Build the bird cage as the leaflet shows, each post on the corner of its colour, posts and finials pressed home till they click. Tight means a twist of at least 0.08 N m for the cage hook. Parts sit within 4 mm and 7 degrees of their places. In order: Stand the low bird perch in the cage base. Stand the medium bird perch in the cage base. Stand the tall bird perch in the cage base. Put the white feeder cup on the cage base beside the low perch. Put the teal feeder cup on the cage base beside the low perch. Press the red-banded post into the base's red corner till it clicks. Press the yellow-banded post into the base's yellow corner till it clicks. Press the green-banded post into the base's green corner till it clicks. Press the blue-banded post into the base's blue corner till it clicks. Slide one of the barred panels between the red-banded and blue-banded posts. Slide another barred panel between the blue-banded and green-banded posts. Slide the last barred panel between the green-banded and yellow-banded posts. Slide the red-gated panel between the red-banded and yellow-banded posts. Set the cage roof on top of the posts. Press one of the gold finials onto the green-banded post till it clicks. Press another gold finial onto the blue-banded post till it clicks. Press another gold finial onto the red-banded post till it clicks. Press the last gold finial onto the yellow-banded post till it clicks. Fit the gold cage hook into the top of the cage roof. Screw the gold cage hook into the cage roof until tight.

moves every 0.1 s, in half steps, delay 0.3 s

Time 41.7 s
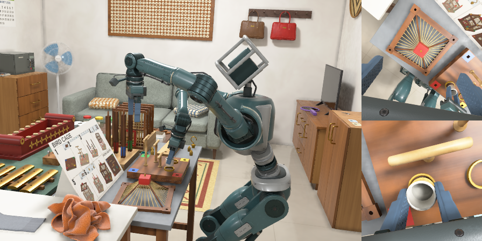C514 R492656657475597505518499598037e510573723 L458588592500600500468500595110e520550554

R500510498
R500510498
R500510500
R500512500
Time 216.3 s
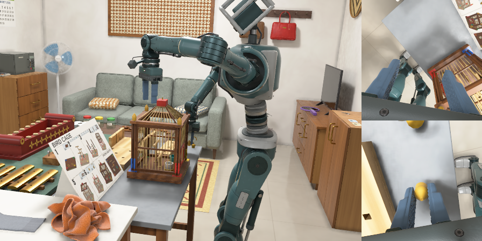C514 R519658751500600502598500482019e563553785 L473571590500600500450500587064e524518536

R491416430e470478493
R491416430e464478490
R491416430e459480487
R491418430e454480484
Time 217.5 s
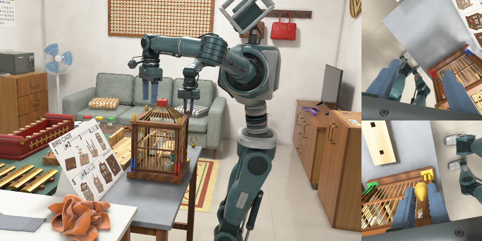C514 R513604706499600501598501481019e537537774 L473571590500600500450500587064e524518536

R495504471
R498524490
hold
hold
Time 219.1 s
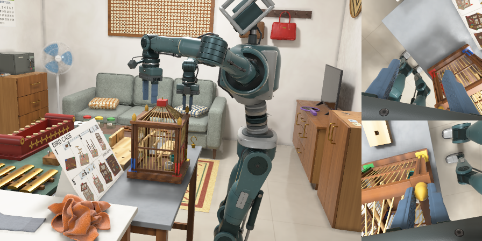C514 R512600694500600501598500481019e528536766 L473571590500600500450500587064e524518535

R500510502
R498510500
R498510500
R500512502
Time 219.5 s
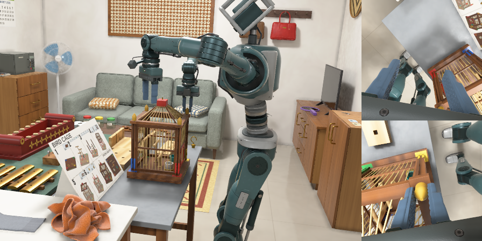C514 R512602694499600501598501481019e528537766 L473571590500600500450500587064e524518535

R500514502
R500518502
R500520502
R500500502
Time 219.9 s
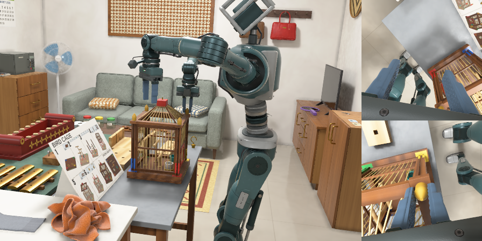C514 R512602694499600501598501481019e528537766 L473571590500600500450500587064e524518536

hold
hold
hold
hold
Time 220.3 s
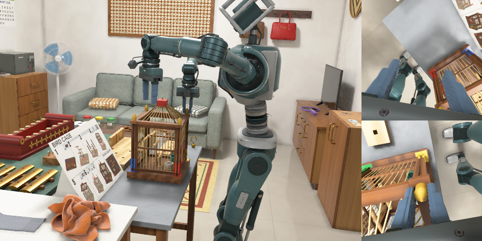C514 R512603694499600501598501481019e528537766 L472571590500600500450500587064e524518535

hold
R500496502
R500494502
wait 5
R500500500
hold
hold
hold
R500500500500500500517
hold
hold
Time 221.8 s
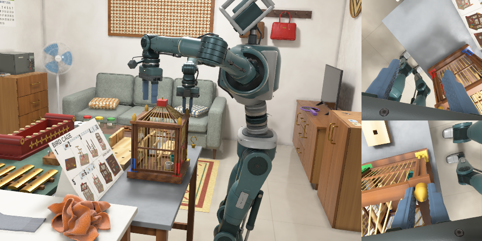C514 R512603694499600501598501481019e528537766 L473571590500600500450500587064e524518536

hold
R500494500
R500482502
R500470502
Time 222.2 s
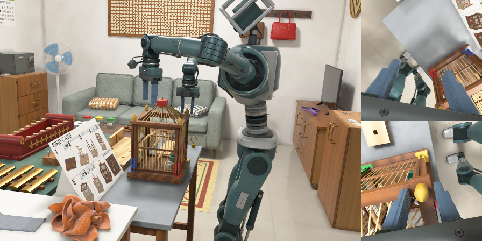C514 R512603694499600501598501481036e528537766 L473571590500600500450500587064e524518536

R500460500
R500460500
R500466500
R500480500
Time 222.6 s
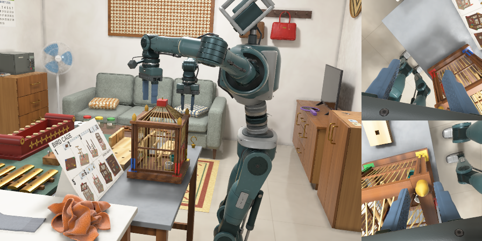C514 R512597694499600501598501481036e528534766 L473571590500600500450500587064e524518536

R500490500
hold
hold
hold
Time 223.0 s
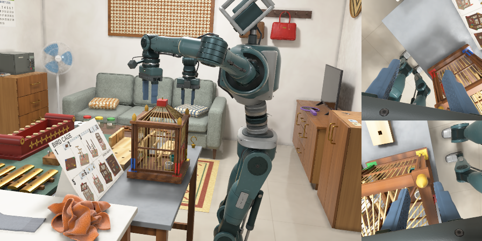C514 R512592694499600501598501481036e529532766 L473571590500600500450500587064e524518536

Re502478498
Re503454493
Re504440489
Re503442485
Re505442485
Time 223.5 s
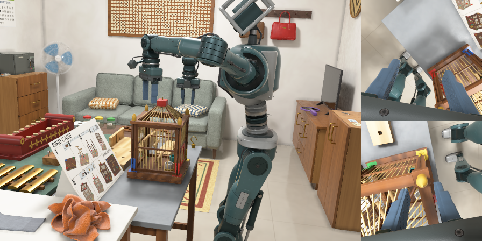C514 R512592694499600501598501482036e529527766 L473571590500600500450500587064e524518536

R500500502e507442482
R498500502e508456486
hold
hold
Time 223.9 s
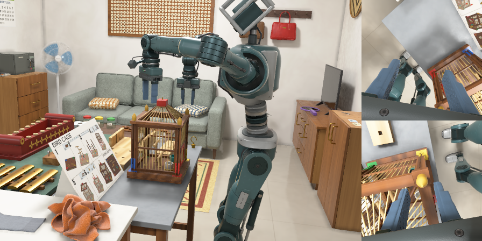C514 R512592694499600501598501482036e530515763 L473571590500600500450500587064e524518536

hold
R502492502500508500518
R503488508500514500500
R505500528500522500500
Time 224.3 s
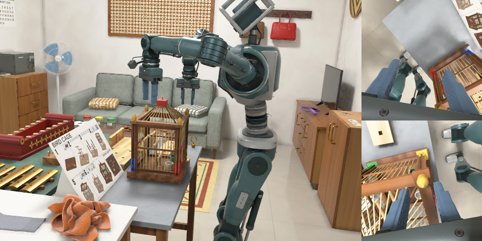C514 R512592694499600500598501482036e531512762 L473571590500600500450500587064e524518536

R510520553500528500500
R512542575500532500500
R514556589500532500500
R515560593500530500500
